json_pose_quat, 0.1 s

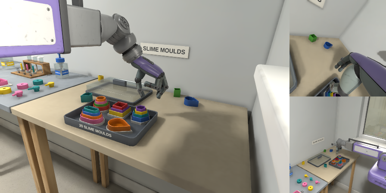R 680 -79 82, 3 2 -100, 50 -87 0, 40, tips 15 20 122, 24 75 123, 6 75 123, -8 30 74, -18 31 67. Base. Camera 182 -326 293, 82 44 -37, 49 -87 3
{"arm": {"position": [0.680, -0.079, 0.082], "rotation": [0.006, -0.966, -0.258, -0.017], "gripper": 0.040, "thumb": [0.015, 0.020, 0.122], "index": [0.024, 0.075, 0.123], "middle": [0.006, 0.075, 0.123], "ring": [-0.008, 0.030, 0.074], "little": [-0.018, 0.031, 0.067]}, "base": [0.000, 0.000, 0.000]}

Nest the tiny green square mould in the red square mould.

{"arm": {"position": [0.746, -0.084, 0.082], "rotation": [0.005, -0.971, -0.237, -0.032], "index": [0.024, 0.074, 0.123], "middle": [0.006, 0.074, 0.123], "ring": [-0.008, 0.031, 0.077], "little": [-0.017, 0.032, 0.068]}}
